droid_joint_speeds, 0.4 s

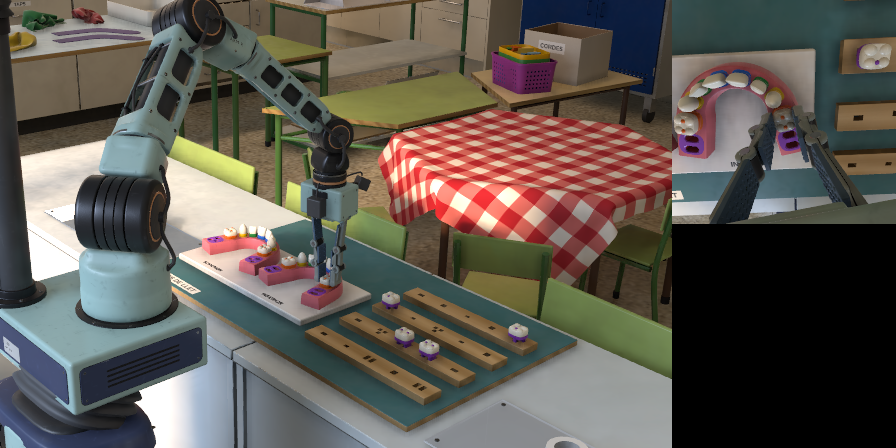R joints -39 49 -36 96 36 47 -25, 540 121 80, 0 -1 -100, 21 -98 1, 24. Torso joints 331. Base. Camera -650 -1184 882, 63 68 -37, 74 -67 2

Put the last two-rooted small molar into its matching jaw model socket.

[-0.01, 0.02, -0.01, -0.02, -0.01, 0.01, 0.02, 0.72, 0.000, 0.000, 0.000, 0.000]
